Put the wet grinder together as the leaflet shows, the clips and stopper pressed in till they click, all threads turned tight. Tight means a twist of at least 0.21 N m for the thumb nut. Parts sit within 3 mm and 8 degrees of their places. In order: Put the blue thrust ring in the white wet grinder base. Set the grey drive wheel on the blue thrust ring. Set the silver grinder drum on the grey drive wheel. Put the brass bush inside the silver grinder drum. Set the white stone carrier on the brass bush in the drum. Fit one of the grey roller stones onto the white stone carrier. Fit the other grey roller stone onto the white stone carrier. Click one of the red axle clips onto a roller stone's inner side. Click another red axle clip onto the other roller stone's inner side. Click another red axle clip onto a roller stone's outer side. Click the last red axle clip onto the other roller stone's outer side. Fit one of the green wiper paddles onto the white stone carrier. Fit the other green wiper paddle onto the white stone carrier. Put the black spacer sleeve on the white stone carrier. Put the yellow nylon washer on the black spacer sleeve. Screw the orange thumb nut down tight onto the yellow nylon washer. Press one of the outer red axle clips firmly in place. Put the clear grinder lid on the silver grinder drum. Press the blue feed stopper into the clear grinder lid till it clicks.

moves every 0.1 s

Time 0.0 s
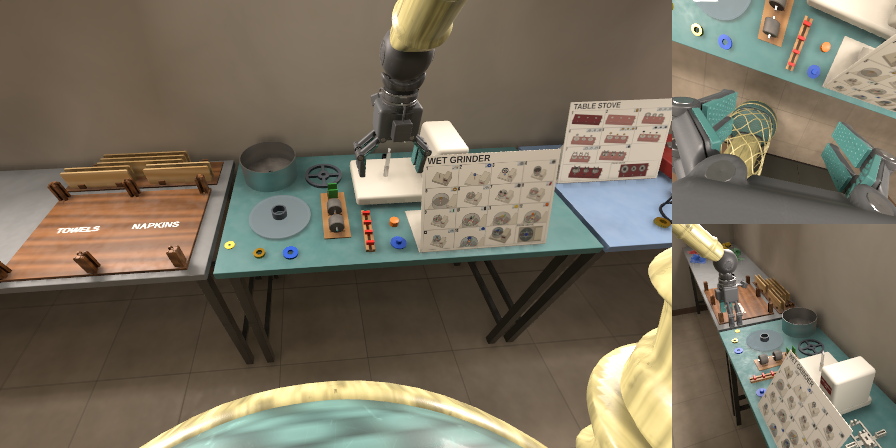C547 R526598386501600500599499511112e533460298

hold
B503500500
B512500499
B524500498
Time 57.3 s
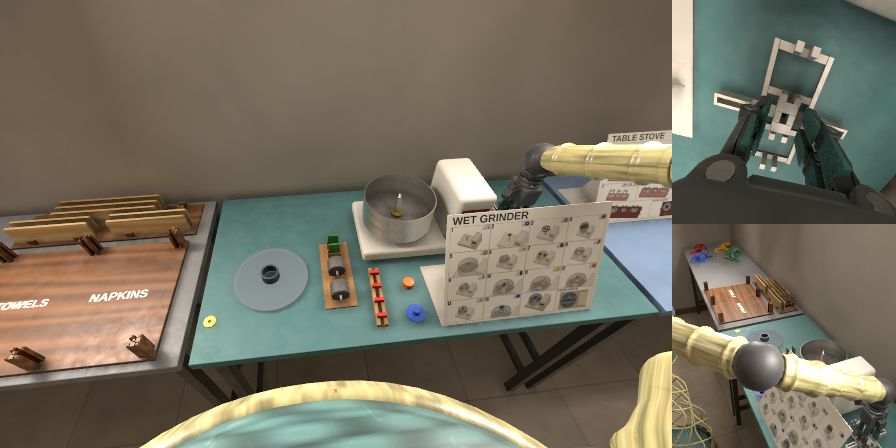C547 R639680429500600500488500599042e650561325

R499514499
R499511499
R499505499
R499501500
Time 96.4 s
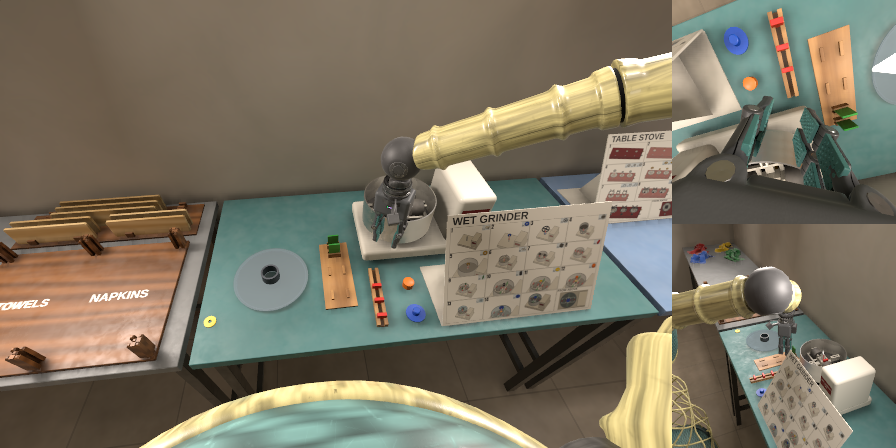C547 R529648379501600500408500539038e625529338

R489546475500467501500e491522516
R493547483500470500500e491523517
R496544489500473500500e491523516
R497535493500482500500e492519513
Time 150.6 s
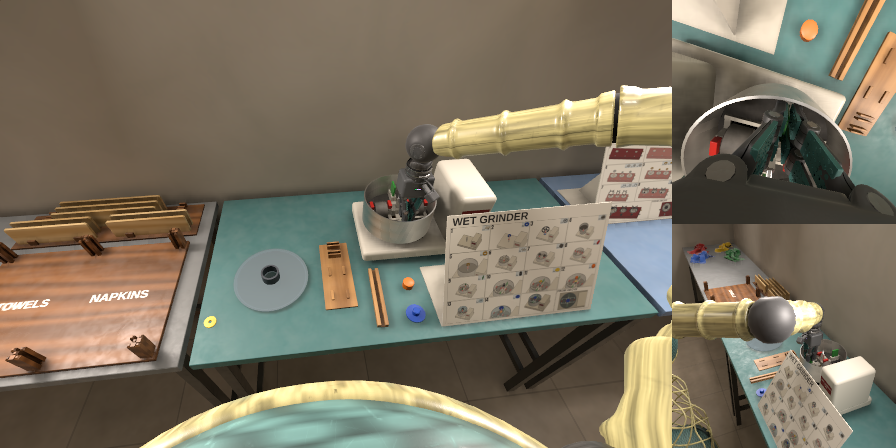C547 R547653405499600500401499486005e633543337

hold
hold
hold
R499500500500500500534
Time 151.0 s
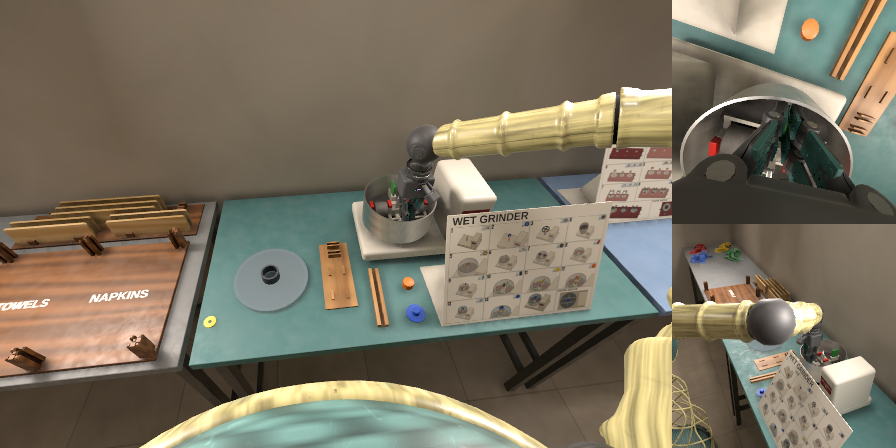C547 R547653404499600500401499486005e633544337

hold
hold
hold
hold
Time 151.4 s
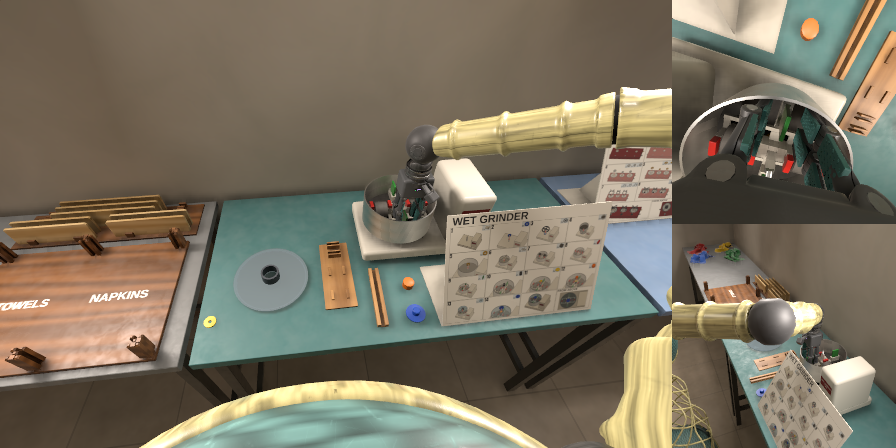C547 R547653405499600500401499486040e633544337

R500495499
R500488499
R499477500
R499468500e504490493
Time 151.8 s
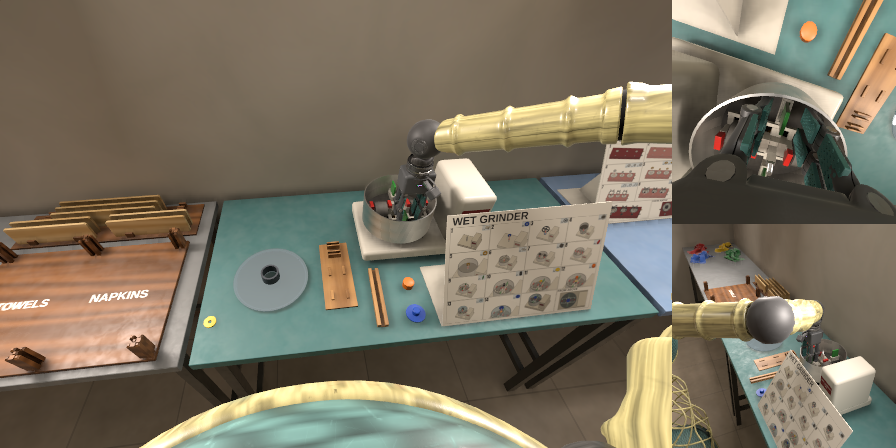C547 R547649404499600500401499486040e634542336

R503466509500504499500
R509471524500510500500
R514483540499516500500
R517496552499522500500e483502515
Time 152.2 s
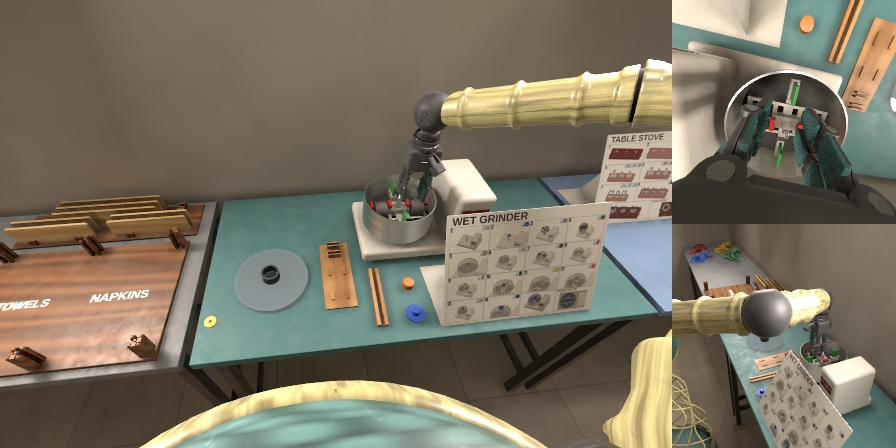C547 R550636414499600500400499500040e633538336

R516504557500525500500e479507520
R516505558500526499500e476509522
R515504559500527499500e472510524
R514506558501526499500e469512525
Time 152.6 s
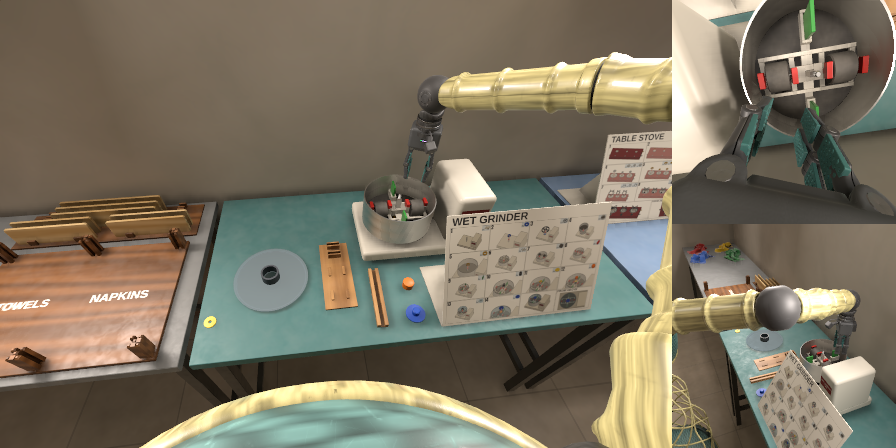C547 R556637436499600499405500533040e622542345

R509515555501526499500e466517526
R503528550501526499500
R495542539501526499500
R488551527501526499500
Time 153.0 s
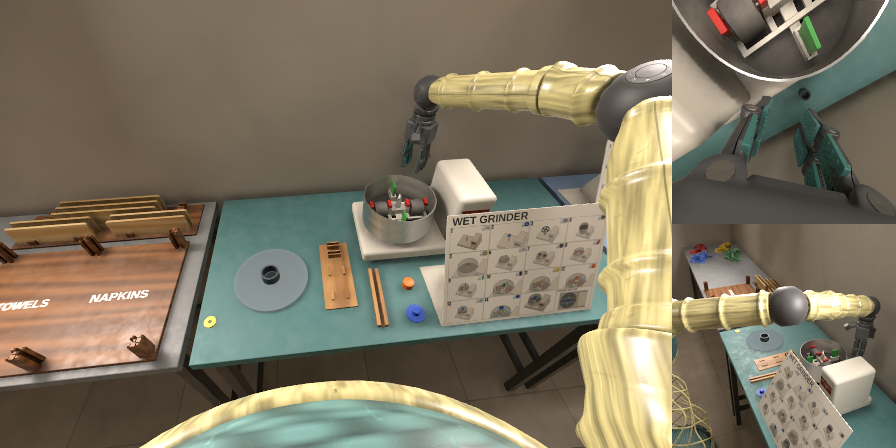C547 R559648460500600499428501569040e606551357

R484553516501525499500e472531517
R483549508502521500500e479529514
R486538503502514500500e486522509
R491526500e491513505
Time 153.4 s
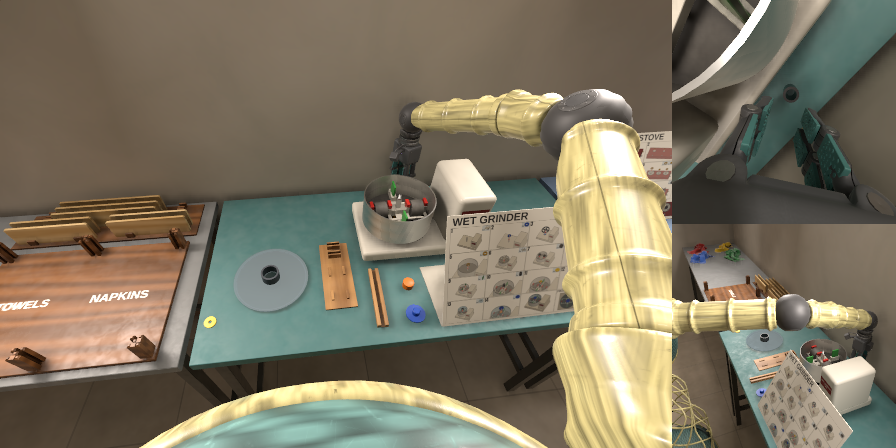C547 R553668465500600500452500588040e596563363

R494513499e496506502
hold
hold
hold
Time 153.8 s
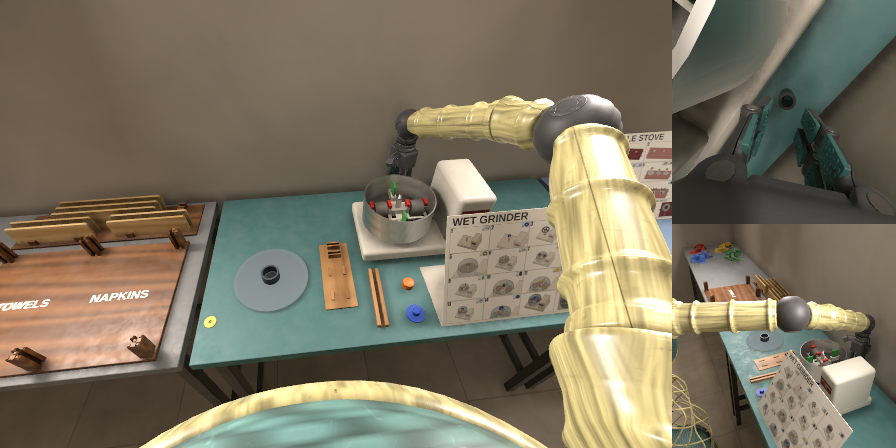C547 R551671465500600500453500588040e595565364

hold
hold
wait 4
R499500499500502500500
R498501499500505500500
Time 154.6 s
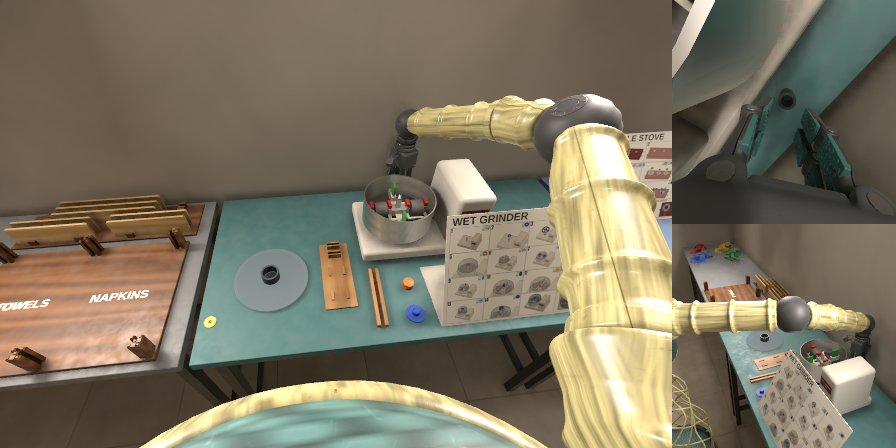C547 R551671465500600500454500589040e595565364

R496503498500510500500
R495504497500514500500
R494505496499516500500
R493505496499517500500
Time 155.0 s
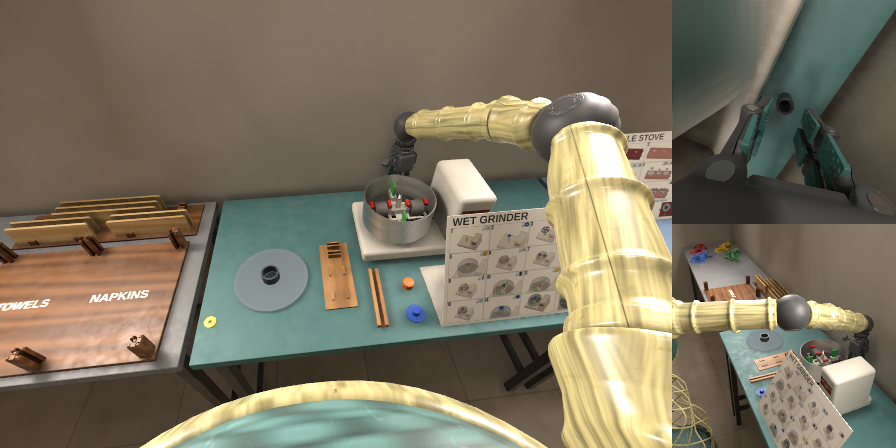C547 R550673464500600500468500595040e593564364

R494505497500517500500
R495505497500515500500
R496507497500510500500
R497510498500506500500e499507501
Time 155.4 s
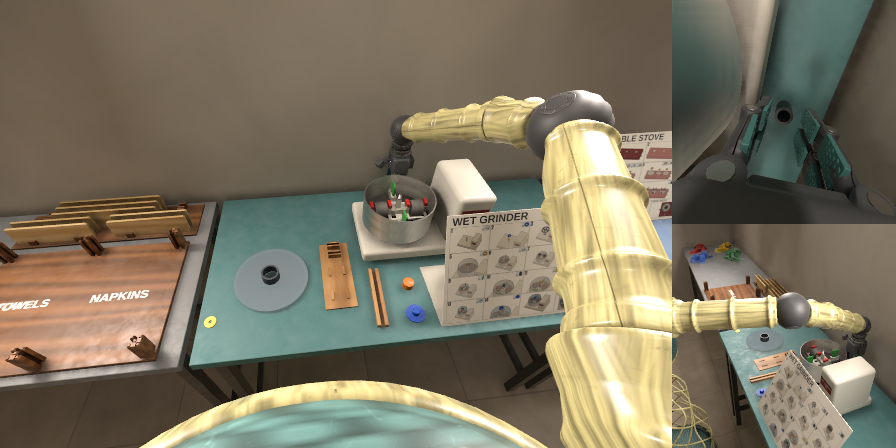C547 R548675463500600500491500600040e591564365

R498512499
R499512499500501500500
R499507500
hold
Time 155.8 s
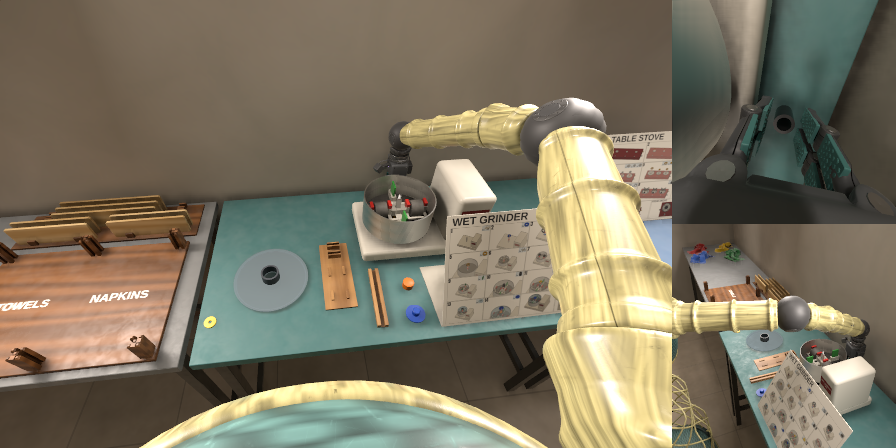C547 R547681463500600500495500600040e590567365

hold
hold
R500499499500500500478
hold
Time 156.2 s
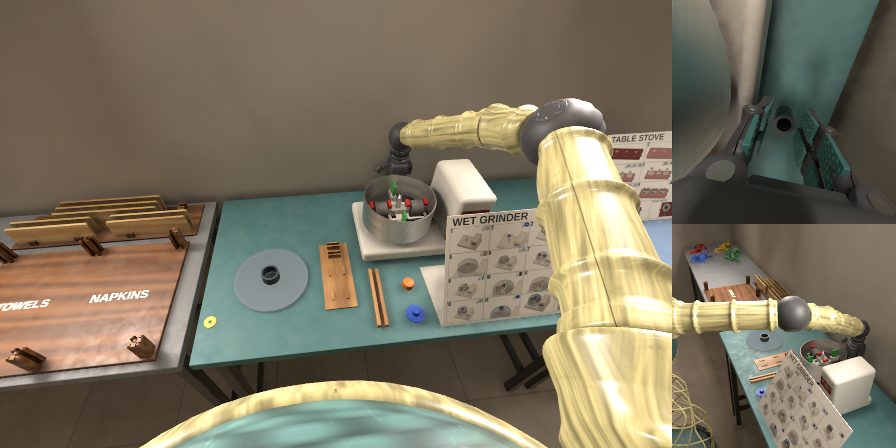C547 R547681463500600500495500600030e591567365

hold
hold
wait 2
R499496500
R499489500
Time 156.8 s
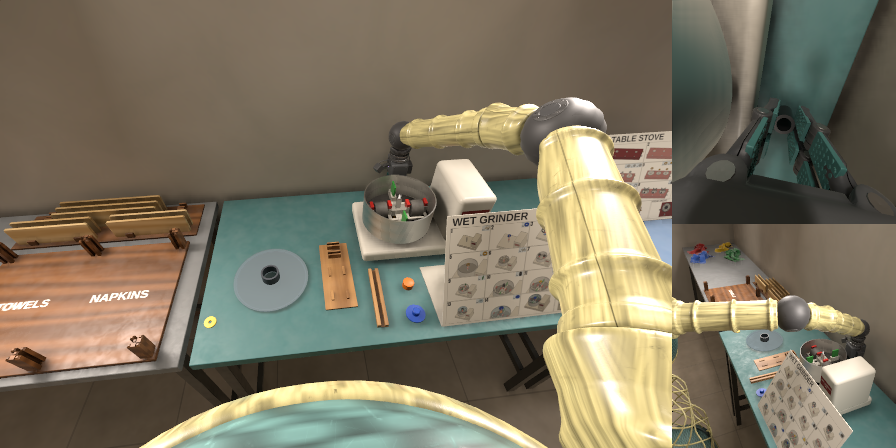C547 R547680463500600500495500600023e591567365

R499476502
R500460504500499500500
R500447504500498500500e507473494
R500440502500498500500e509470492
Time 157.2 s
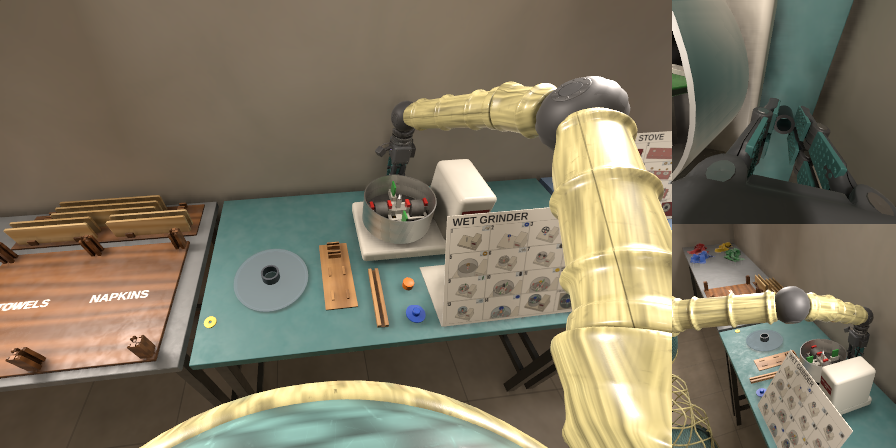C547 R547662464500600500493500600023e593558364

R499438497500498500500e510466490
R498439490499498500500e512464487
R497447476499498500500e519463483
R497460459499498500500e528463477
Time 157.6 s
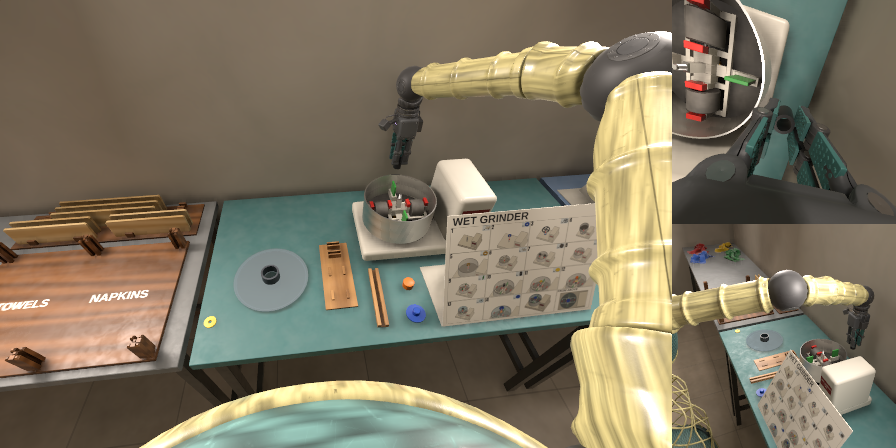C547 R547637457500600501490499599023e599542358

R496474446499498500500e533466473
R495483440499498500500e533471472
R495491441499498500500e530477474
R495500445499498500500e526485478
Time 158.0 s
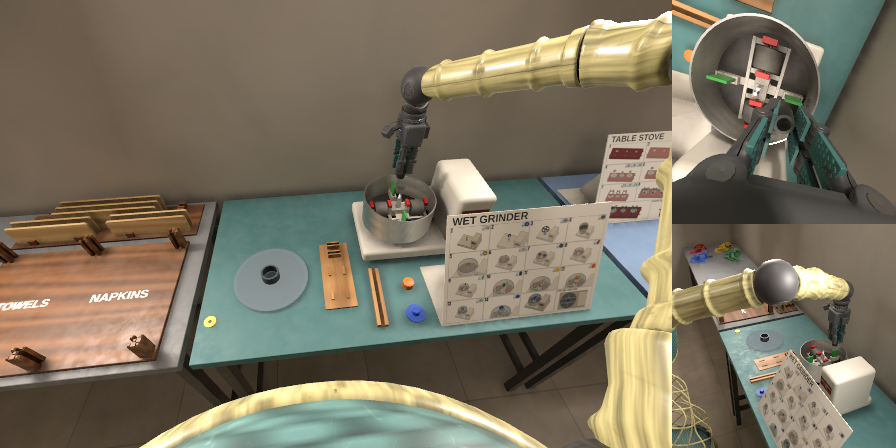C547 R545631435500600501488499599023e613529346

R496507456499498500500e518492485
R498512473e510499493
R498510487
hold
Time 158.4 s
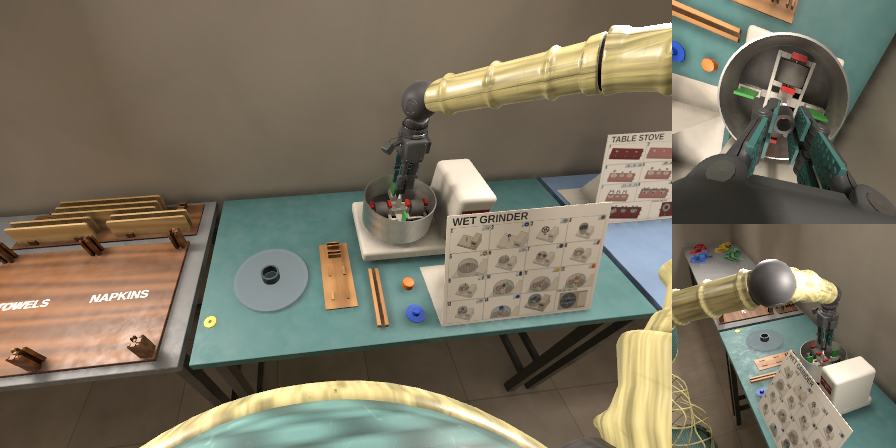C547 R544635422500600500486500599023e618527341

hold
hold
R500500500
hold
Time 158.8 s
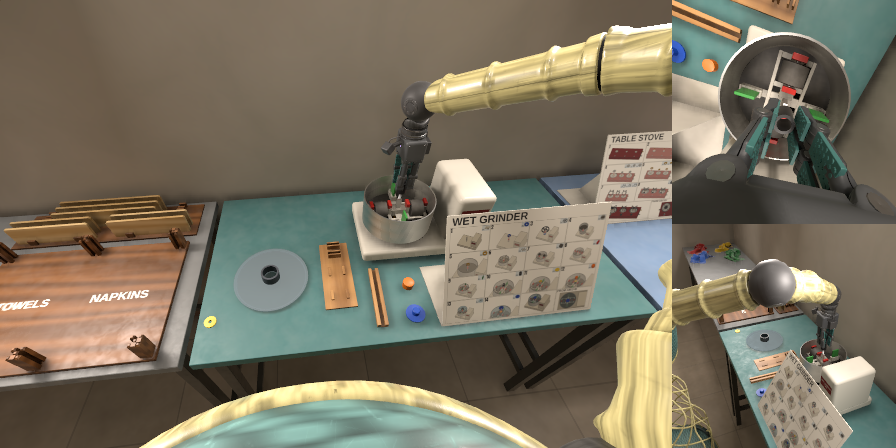C547 R544635422500600500486500599023e618527342

hold
hold
hold
R499504499
R500509500
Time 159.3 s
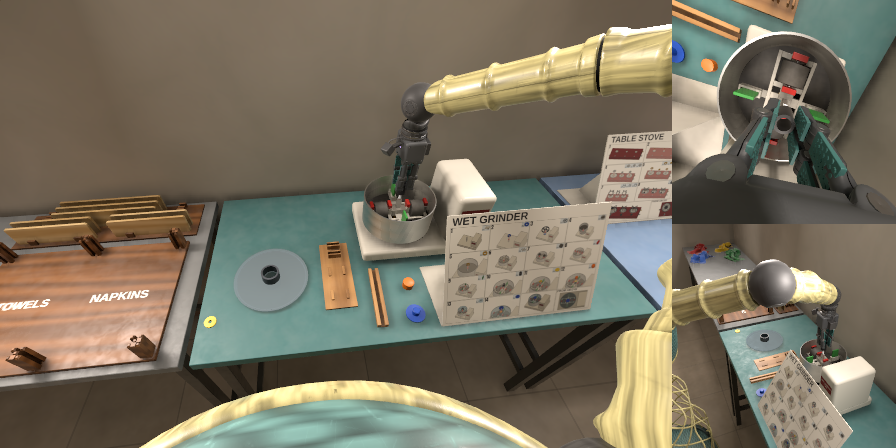C547 R544637422500600500486500599023e618527342

R500514500
R500517500
R499521500
R499522500e498511506
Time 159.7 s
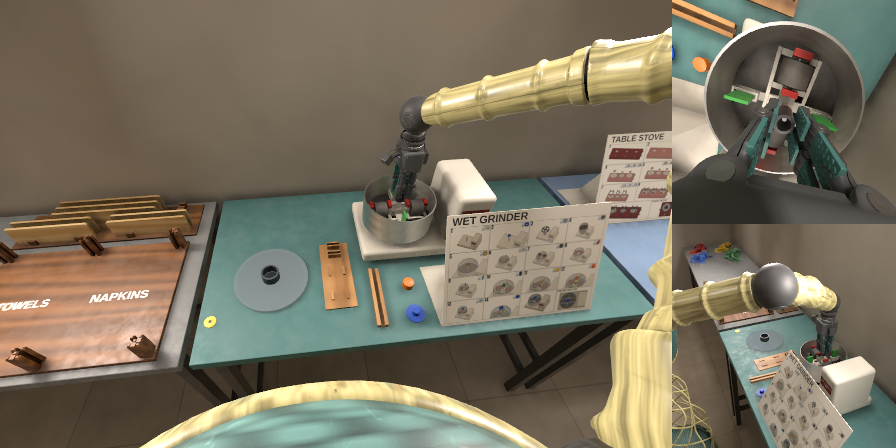C547 R545643422500600500486500599023e617530344

R499519500e499511505
R500516499e499508504
R500511499e499505503
R499506499
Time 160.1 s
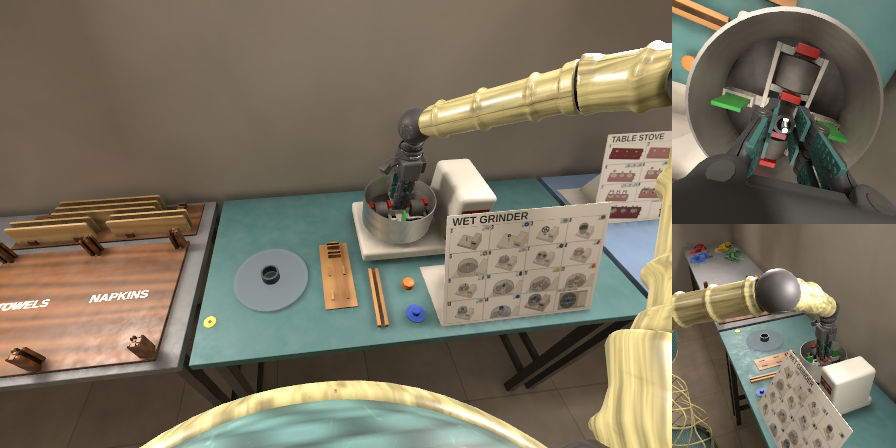C547 R545651422500600500486500599023e616534346

hold
hold
hold
R500501500500500500521
hold
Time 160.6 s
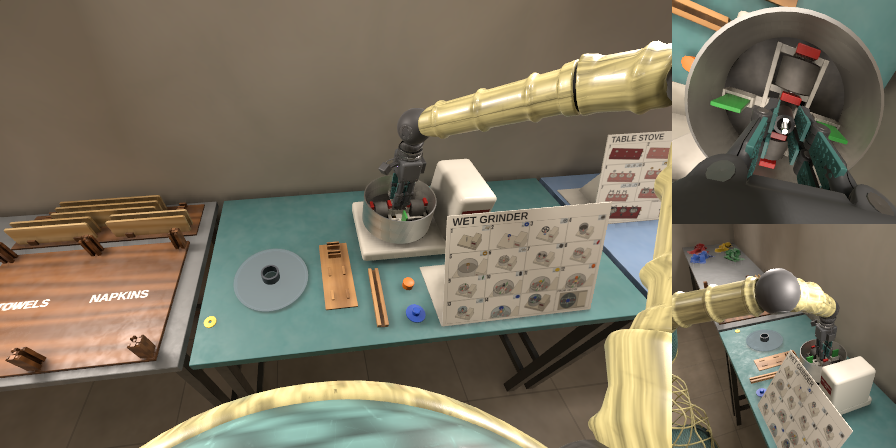C547 R545651422500600500486500599027e616534346

hold
hold
R499498499
R499492500
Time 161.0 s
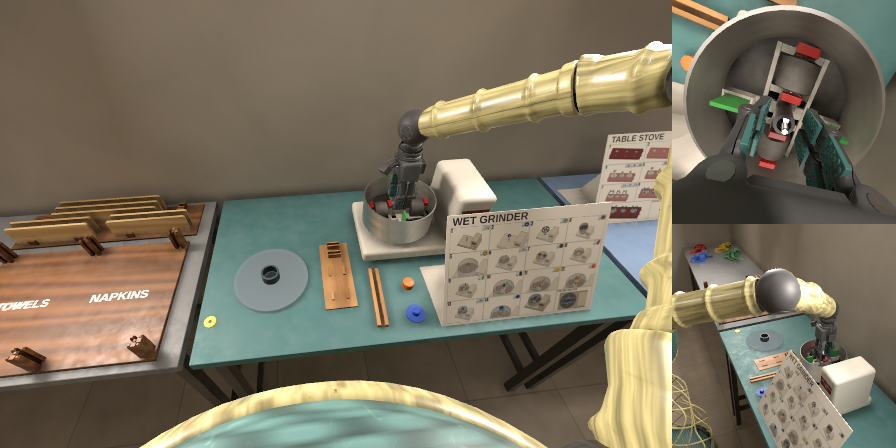C547 R545651422500600500486500599044e616534346

R499484500
R499474499
R496467497e504487492
R480472488e497486495
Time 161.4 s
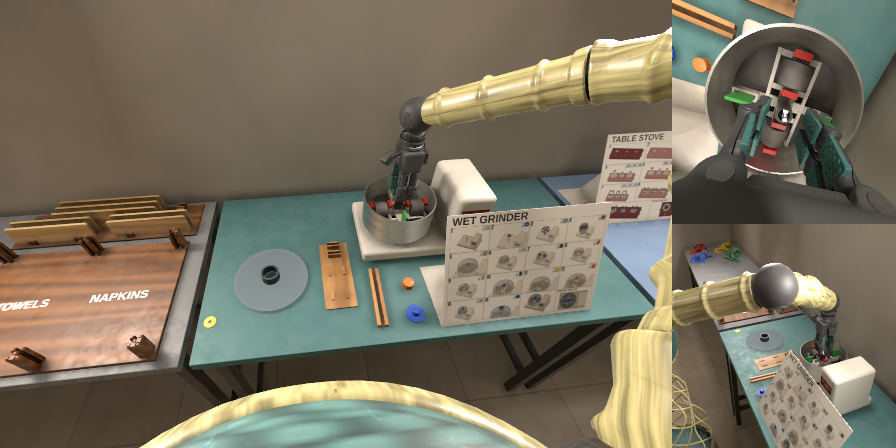C547 R544643422500600500486500599044e617529343

R463481478e487485501
R452495471e478486507
R447503469e473488510
R447510468e469492513
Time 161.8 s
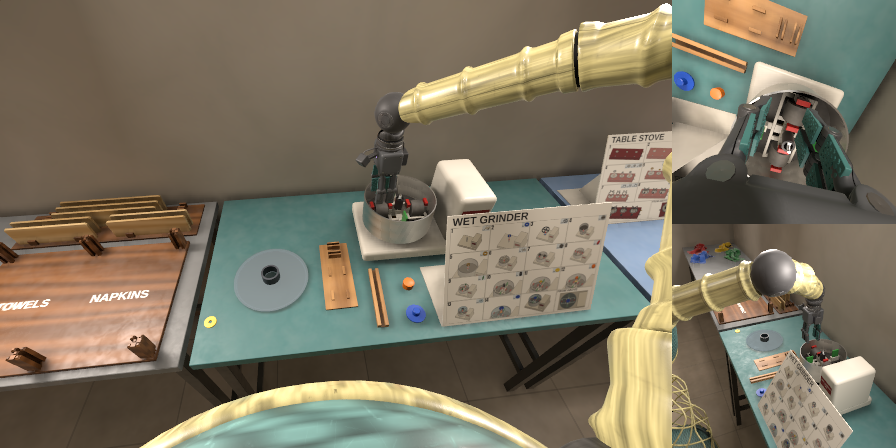C547 R526638411501600501486499599044e609523345

R447513468e467495514
R448515468e464496515
R448516468e462497515
R447515468499500501500e459498515
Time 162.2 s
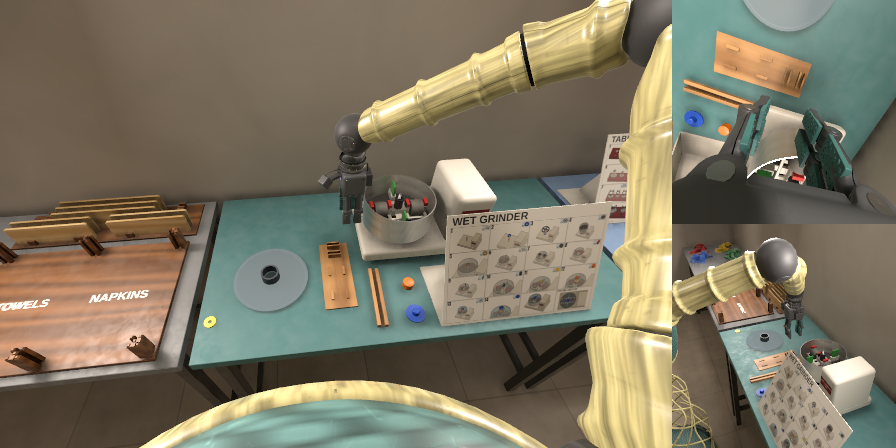C547 R503644397501600501486499599044e593521352

R447516468e457500514
R448516468e455502514
R449516469e454503512
R448516469e451503511
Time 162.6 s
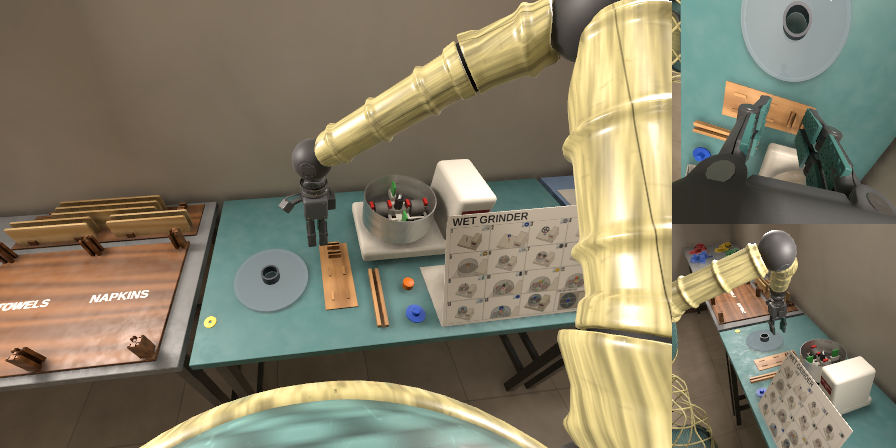C547 R481651384501600500486500599044e573521358

R448517468e450507510
R448517468e449507508
R450517468e448507505
R449517468e446509503
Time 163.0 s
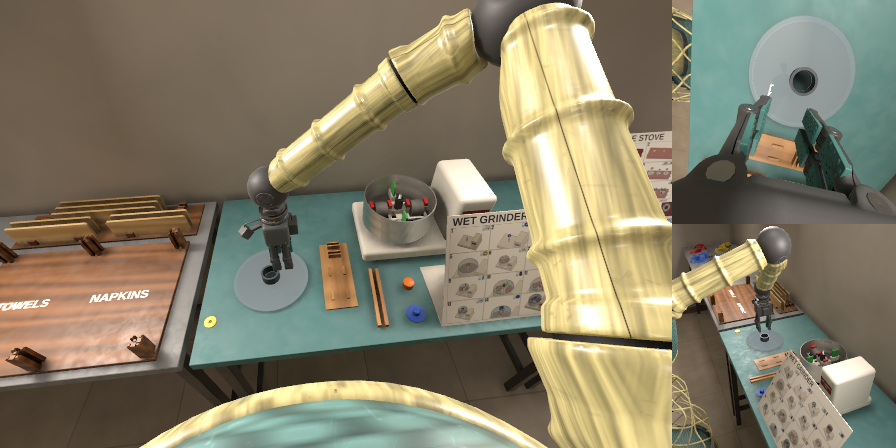C547 R462658372501600500486500599044e550524361

R449517468e446511501
R449517468e446512499
R449518468e447515498
R449519469e448516496
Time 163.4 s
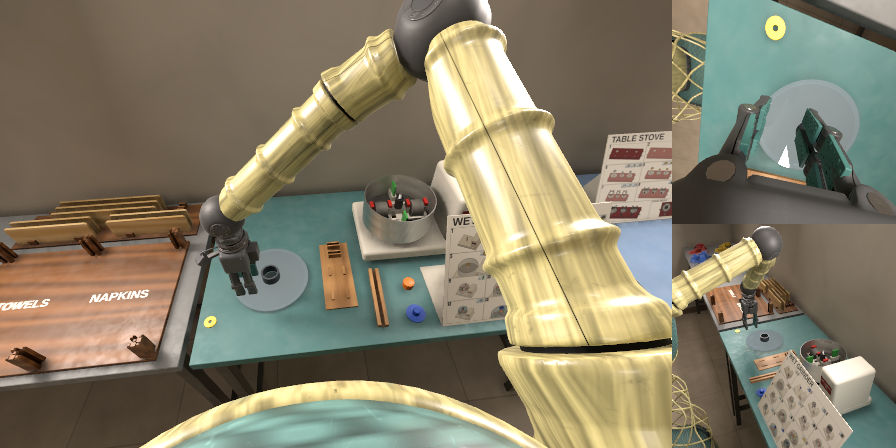C547 R437666356501600500486500599044e527529361

R451520470e450518494
R455520472
R460520475
R473517483
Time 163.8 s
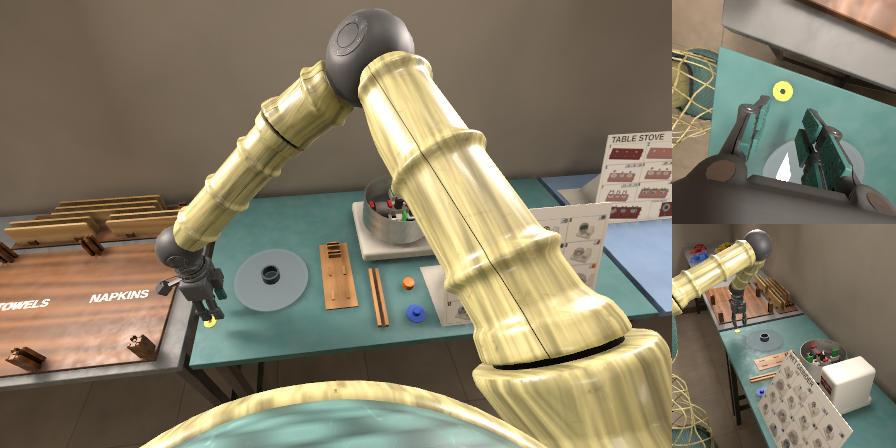C547 R418675344501600500486500599044e505537357

R485512491
R495506497
R499502498
hold
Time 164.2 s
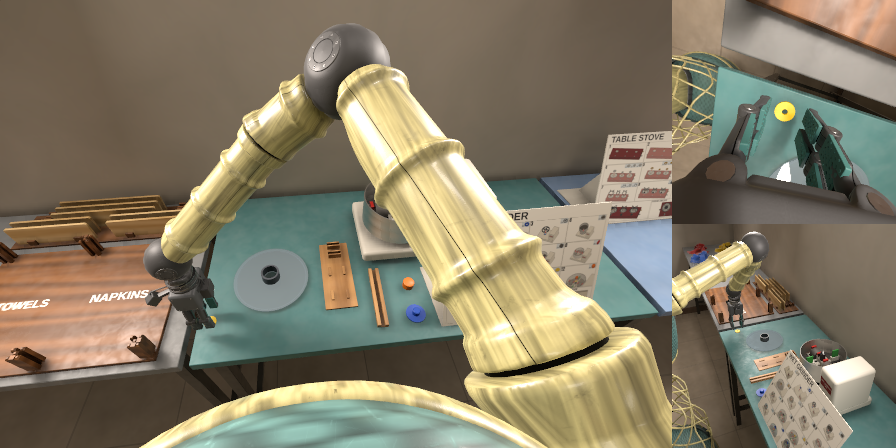C547 R414679342500600501486499599044e500539356

hold
hold
hold
hold
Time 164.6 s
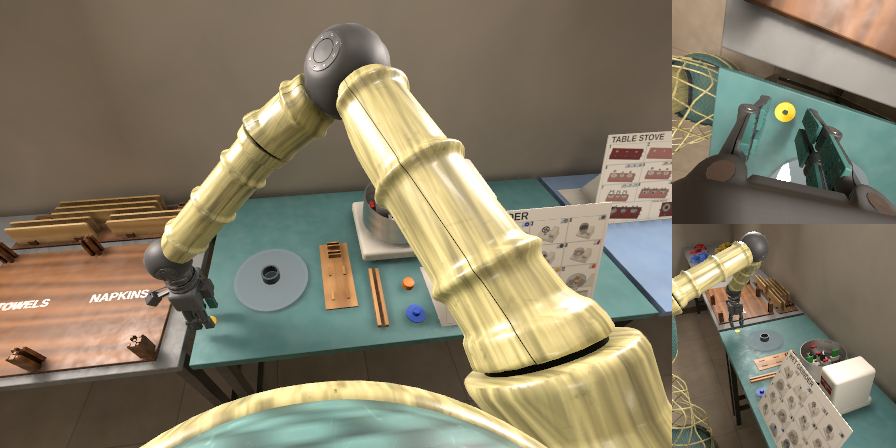C547 R414679342500600501486499599044e500539356

hold
hold
R500507501e501508503
R500514501
R500518501
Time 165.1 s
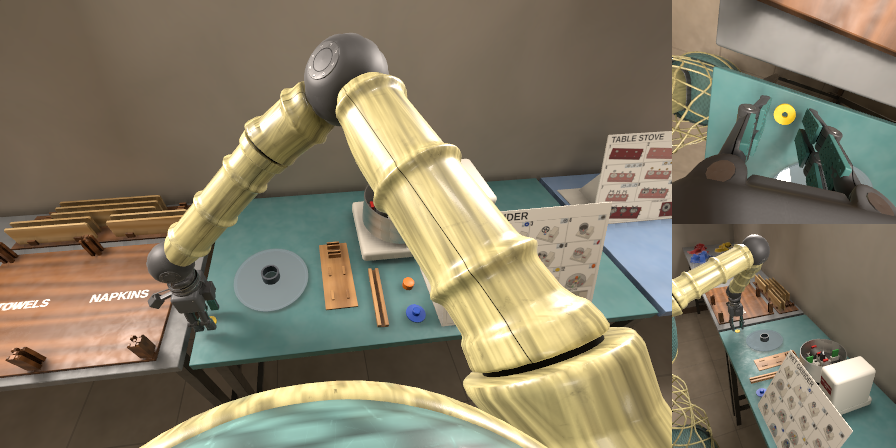C547 R413683342500600500486500599044e500542357

R500518501
R500514500
R500507500
hold
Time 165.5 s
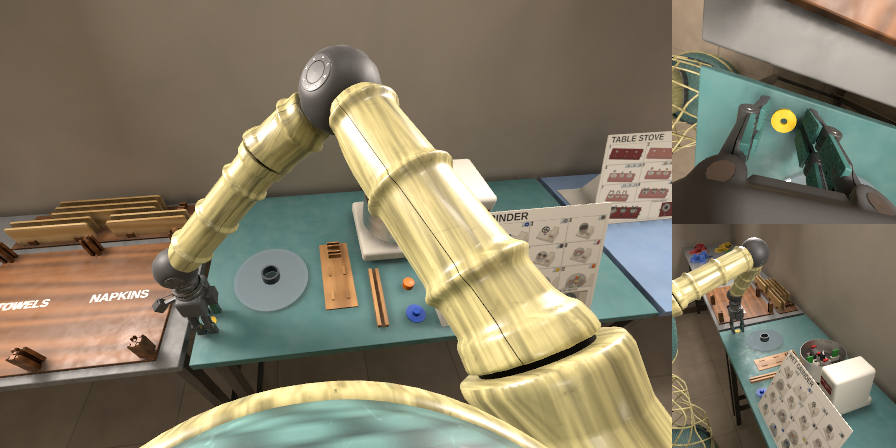C547 R413687342500600501486499599044e498545357

R501502500
hold
hold
R500502500499500500490
R500502500499500500490
